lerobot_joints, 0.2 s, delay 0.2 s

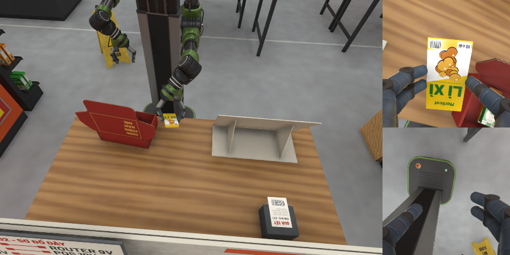R joints -9 -43 132 40 -92 85, 172 -136 194, 0 0 -100, 24 -97 0, 70, tips 0 -44 146, 12 43 146, -12 43 147. L joints 10 -7 105 45 -68 86, 532 221 204, 44 4 -90, 35 -93 13, 53, tips 0 35 145, 12 -34 147, -12 -34 146. Torso joints 822. Base. Camera 1128 414 955, -60 -10 -80, -20 98 2
{"right_j1.pos": -9.3, "right_j2.pos": -43.3, "right_j3.pos": 131.5, "right_j4.pos": 40.0, "right_j5.pos": -91.7, "right_j6.pos": 85.3, "right_grip.pos": 56, "right_thumb_x.pos": 0.0, "right_thumb_y.pos": -44.2, "right_thumb_z.pos": 145.7, "right_index_x.pos": 11.5, "right_index_y.pos": 42.8, "right_index_z.pos": 146.5, "right_middle_x.pos": -11.5, "right_middle_y.pos": 43.5, "right_middle_z.pos": 146.9, "left_j1.pos": 10.2, "left_j2.pos": -7.1, "left_j3.pos": 104.6, "left_j4.pos": 45.1, "left_j5.pos": -68.3, "left_j6.pos": 86.4, "left_grip.pos": 42, "left_thumb_x.pos": 0.0, "left_thumb_y.pos": 35.4, "left_thumb_z.pos": 144.8, "left_index_x.pos": 11.5, "left_index_y.pos": -34.3, "left_index_z.pos": 146.6, "left_middle_x.pos": -11.5, "left_middle_y.pos": -34.2, "left_middle_z.pos": 146.1, "t1.pos": 822.1, "forward.pos": 0.0, "left.pos": 0.0, "turn_left.pos": 0.0}

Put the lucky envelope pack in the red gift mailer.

{"right_j1.pos": -10.0, "right_j2.pos": -43.0, "right_j3.pos": 131.5, "right_j4.pos": 39.9, "right_j5.pos": -91.4, "right_j6.pos": 86.0, "right_grip.pos": 56, "right_thumb_x.pos": 0.0, "right_thumb_y.pos": -45.4, "right_thumb_z.pos": 145.7, "right_index_x.pos": 11.5, "right_index_y.pos": 43.2, "right_index_z.pos": 146.5, "right_middle_x.pos": -11.5, "right_middle_y.pos": 43.8, "right_middle_z.pos": 146.9, "left_j1.pos": 10.5, "left_j2.pos": -6.9, "left_j3.pos": 104.3, "left_j4.pos": 45.4, "left_j5.pos": -68.5, "left_j6.pos": 86.2, "left_grip.pos": 30, "left_thumb_x.pos": 0.0, "left_thumb_y.pos": 22.4, "left_thumb_z.pos": 142.2, "left_index_x.pos": 11.5, "left_index_y.pos": -23.2, "left_index_z.pos": 144.7, "left_middle_x.pos": -11.5, "left_middle_y.pos": -23.3, "left_middle_z.pos": 144.4, "t1.pos": 822.1, "forward.pos": -11.4, "left.pos": -15.9, "turn_left.pos": 0.0}
